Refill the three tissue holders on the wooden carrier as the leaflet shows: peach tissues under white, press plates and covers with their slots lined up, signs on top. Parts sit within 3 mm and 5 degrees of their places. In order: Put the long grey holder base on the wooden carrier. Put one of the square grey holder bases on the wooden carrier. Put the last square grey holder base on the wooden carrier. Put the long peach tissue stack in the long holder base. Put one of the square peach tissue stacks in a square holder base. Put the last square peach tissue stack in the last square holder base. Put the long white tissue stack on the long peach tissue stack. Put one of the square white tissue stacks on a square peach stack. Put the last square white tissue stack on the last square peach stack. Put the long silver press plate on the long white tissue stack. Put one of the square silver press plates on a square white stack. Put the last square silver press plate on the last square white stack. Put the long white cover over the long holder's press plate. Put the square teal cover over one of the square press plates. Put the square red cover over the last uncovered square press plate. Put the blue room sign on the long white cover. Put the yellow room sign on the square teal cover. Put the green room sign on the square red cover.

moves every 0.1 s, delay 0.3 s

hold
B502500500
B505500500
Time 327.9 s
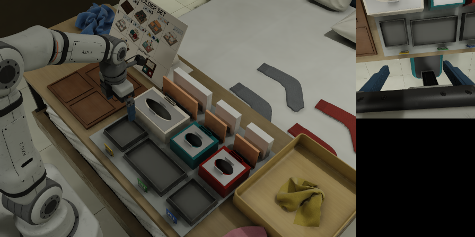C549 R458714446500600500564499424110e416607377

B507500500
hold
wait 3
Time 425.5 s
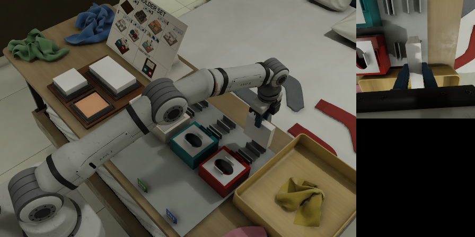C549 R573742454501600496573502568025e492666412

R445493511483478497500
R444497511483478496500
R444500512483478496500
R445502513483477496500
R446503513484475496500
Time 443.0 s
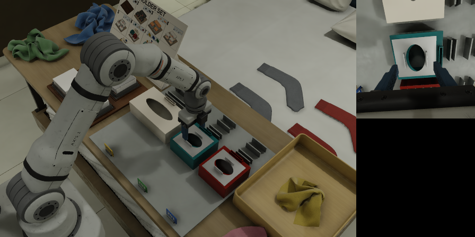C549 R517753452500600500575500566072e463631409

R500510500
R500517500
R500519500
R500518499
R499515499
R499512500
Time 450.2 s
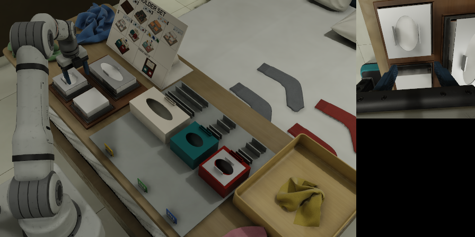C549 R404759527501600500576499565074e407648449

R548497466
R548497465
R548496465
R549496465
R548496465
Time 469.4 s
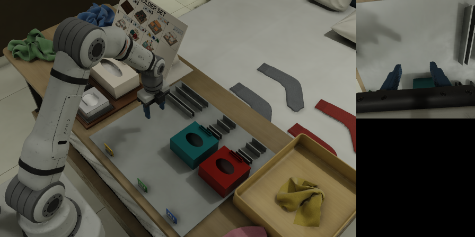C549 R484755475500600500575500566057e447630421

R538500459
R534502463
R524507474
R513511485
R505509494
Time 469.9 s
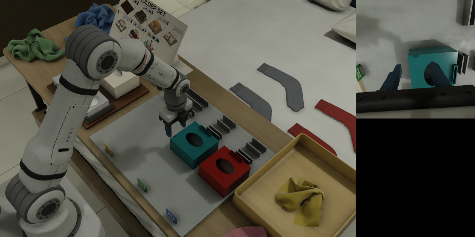C549 R503755454500600500575500566057e456628410

hold
hold
hold
hold
R500506500
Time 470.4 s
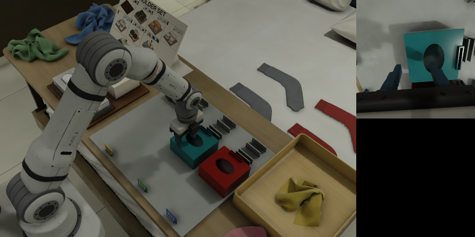C549 R510758446500600500575500566057e461629408

R500513500
R500518500
R500519500
R500516500
R500513500
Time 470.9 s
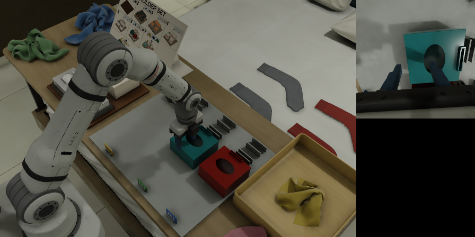C549 R510760446501600500575500566057e462630409

R500507500
hold
hold
R500500500500500500472
hold
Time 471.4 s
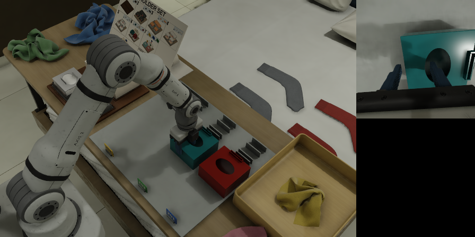C549 R510768446501600500575500566057e465634411

hold
hold
hold
hold
hold
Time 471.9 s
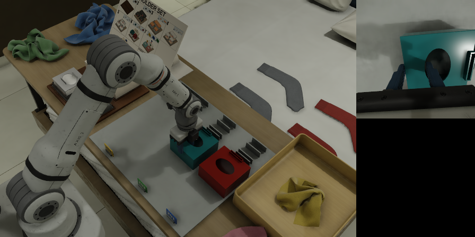C549 R510768446501600500575500566042e465634411

hold
R498490501
R494480504
R480474513
R466476521
R456480528
R452483530
R451485531
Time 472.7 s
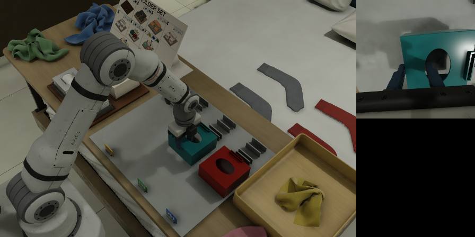C549 R507762448500600500576500566042e461631410

R450486531
R450487531
R450487531
R451488532
R451489532
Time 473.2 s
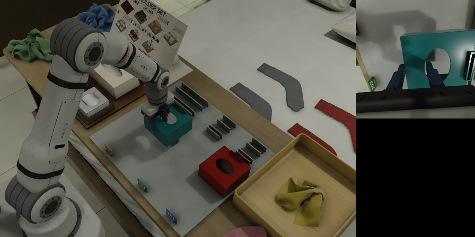C549 R484753463501600499575500566042e446625414

R450490531
R450490531
R450491531
R450492532
R450493532
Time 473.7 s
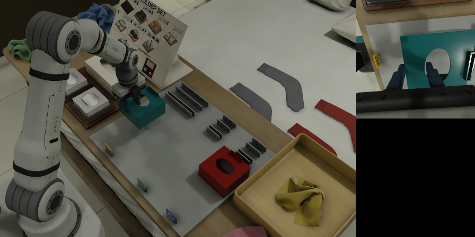C549 R459748480501600499575500566042e432623419

R450494532
R450495532
R449495532
R449496532
R450497532
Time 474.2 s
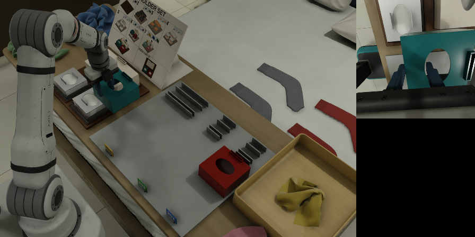C549 R434744496501600499576500566042e421626426

R450498532
R450498532
R449499532
R450500531
R453506529
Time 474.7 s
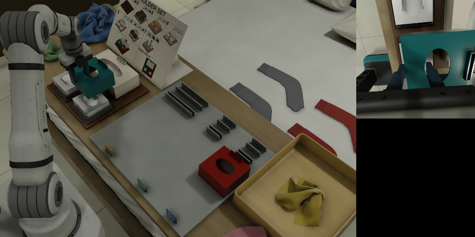C549 R409743513501600499576500566042e409633435

R459512526
R472517518
R486517509
R496511502
R500504500500500500500
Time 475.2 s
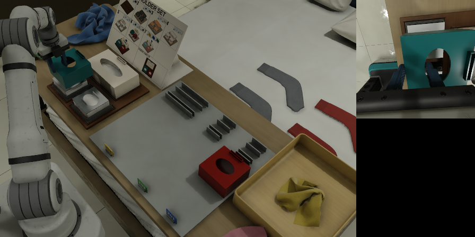C549 R385745529501600499576499565042e398645446

hold
hold
hold
hold
R500508500
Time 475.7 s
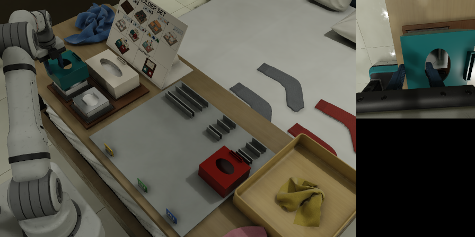C549 R381750531501600499576500565042e396650449

R500517500
R500525500
R500525500501500500500
R500521500
R500516500
R500513500
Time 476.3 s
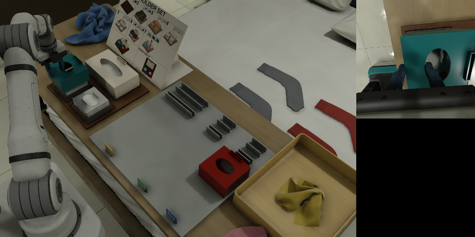C549 R382756531501600499576500566042e395653451

R501512499500500500512
R501507499
R500503500
hold
hold
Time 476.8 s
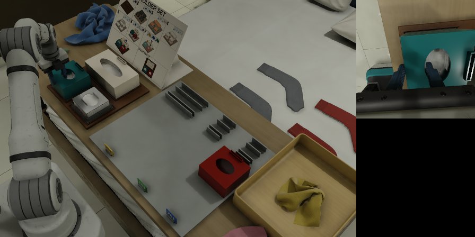C549 R382765531501600500575499566042e395657453

hold
R501489499
R504480497
R517476488500500500503
R532482477
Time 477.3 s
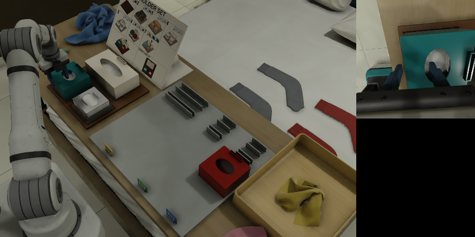C549 R382766531501600500576499566054e395657453

R543489470
R547495467
R548498466
R549499465
R548499465
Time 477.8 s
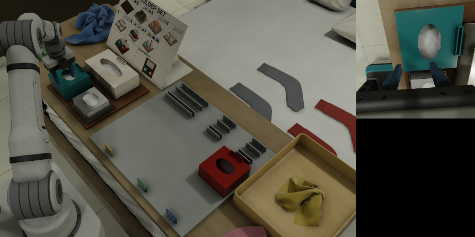C549 R392757523501600500576499566057e401646447

R548499465
R548499466
R548499466
R548499466
R548499465
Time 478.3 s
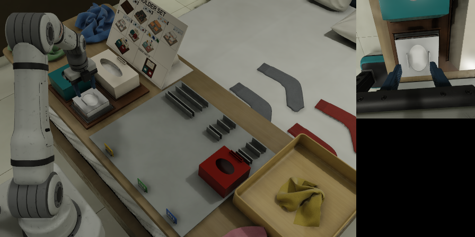C549 R416756505500600500575500566057e413634437

R548499465
R548498466
R548498466
R549499466
R549499466
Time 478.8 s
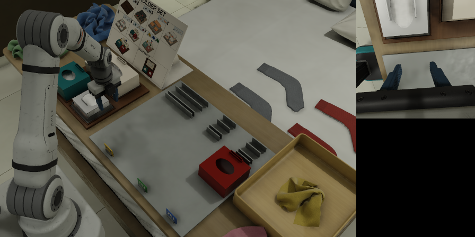C549 R440756487500600500575500566057e425627427

R548499466
R548499466
R548499466
R549498466
R548498466
